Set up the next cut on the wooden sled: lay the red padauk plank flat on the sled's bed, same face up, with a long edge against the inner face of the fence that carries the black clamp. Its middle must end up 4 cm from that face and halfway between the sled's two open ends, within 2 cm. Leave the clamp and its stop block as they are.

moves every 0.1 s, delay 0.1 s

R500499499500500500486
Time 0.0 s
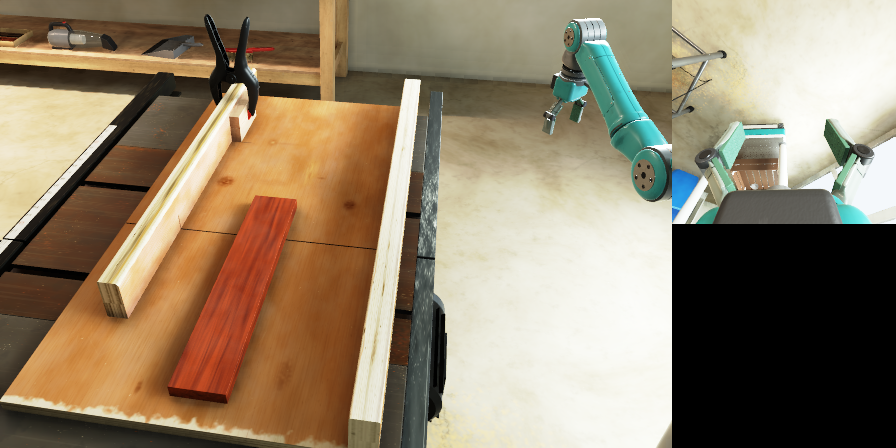C538 R643689589500600500581500559096

R494499501503500501500
R485500505507499502500
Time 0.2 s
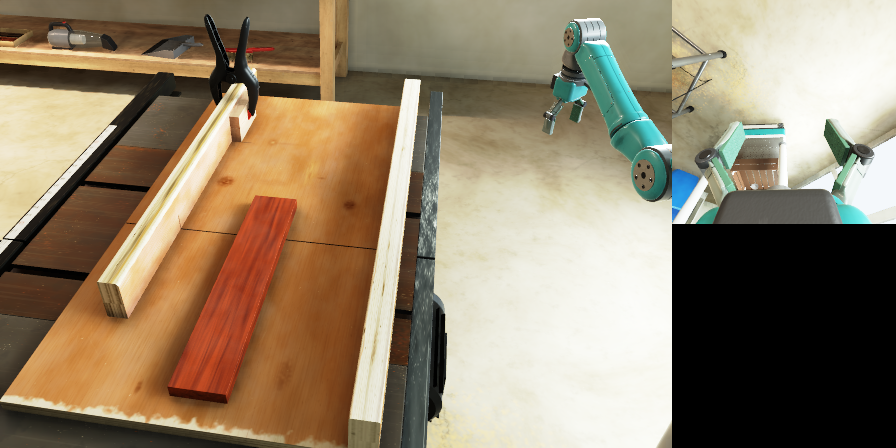C538 R642689589499600502581500559096

R475498502509498503500
R469493496510497504500
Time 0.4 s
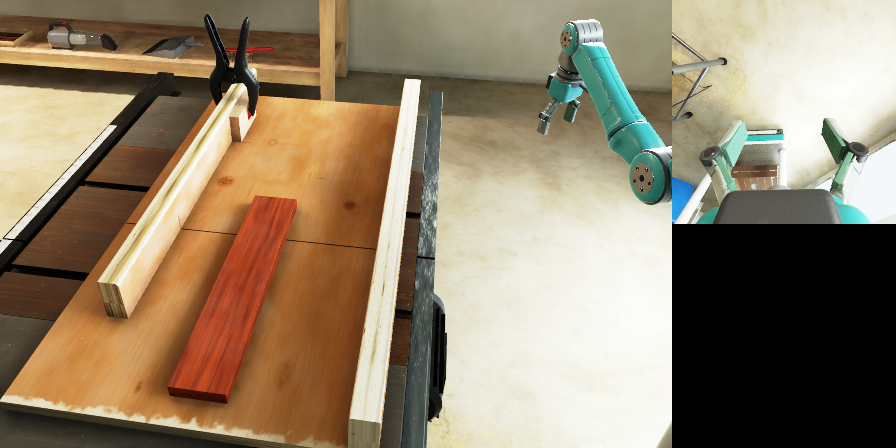C538 R637689590497600508580497560082

R464487491509496504500
R460482486508495504500
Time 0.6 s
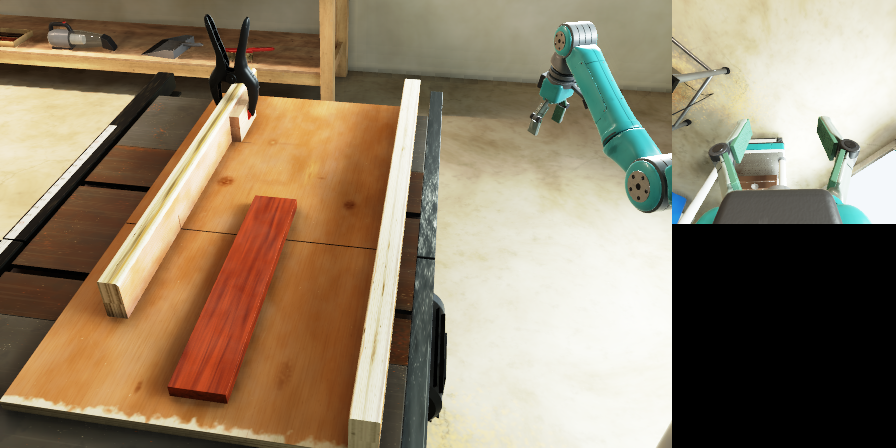C538 R629686589494599515578495562082

R458478481507495504500
R457475478506496504500
